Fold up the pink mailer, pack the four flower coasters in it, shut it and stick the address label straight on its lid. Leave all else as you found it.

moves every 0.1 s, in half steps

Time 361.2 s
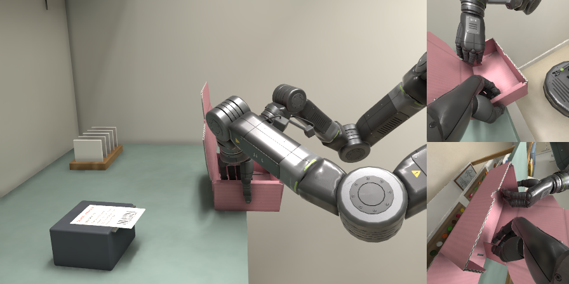C516 R518584499444576532464513408001t515538624i521556626m501553624r488550619l472553609e606583539 L520590454514598488496488401011t516464623i521438625m504438624r488437622l472439609e562563384

R529426481t500493500i500508500m500509501r500505500l500510500 Lt500494499r500502499
R522412486t500486500i501513500m500513501r499517502l500515501
R512404493t501482500i501516499m501514500r499522502l499517501e447462490 Lt500493498r500501500
R506436496t500481500i500517500m500518501r499523502l500519501 Lm500504499l500501500
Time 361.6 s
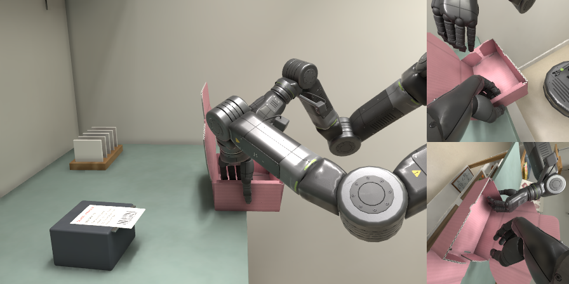C516 R523566496444576532464513408024t515527624i521567626m502564624r487565621l472567609e598577538 L520590454514598488496488401012t516465624i522438625m504437624r488437621l472439609e562562384

R504476497i500513500m502512501r500515501
Rt500492500m502511501r500509500l501511499
hold
Rm501504500
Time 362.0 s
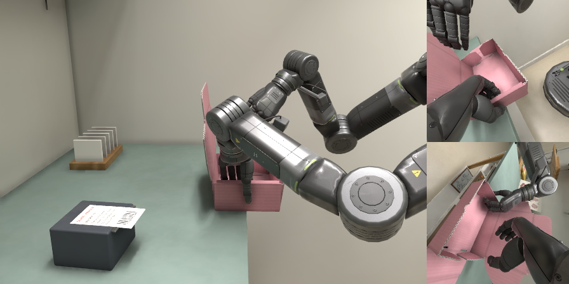C516 R523563496444576533464513408050t515514624i521580626m504579626r487580621l472582609e596576538 L520590454514598488496488401012t516465623i522438625m504438624r488437622l472440609e562563384

hold
hold
hold
R499498497500502500500 L497500496500502500500
R495498496500504500500 L491500496500504500500
